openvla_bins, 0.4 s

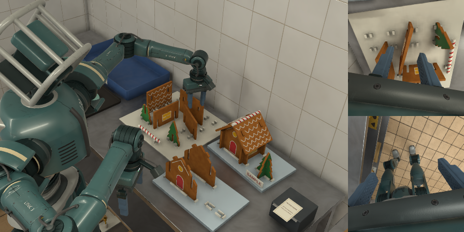R -118 220 1173, -2 79 61, -26 59 -77, 110. L 92 -51 1753, -3 80 60, -93 19 -30, 44. Base. Camera 2061, 2 -79 -61

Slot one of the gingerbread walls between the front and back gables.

128 128 128 128 128 128 255 127 142 148 128 128 128 102 128 128 128
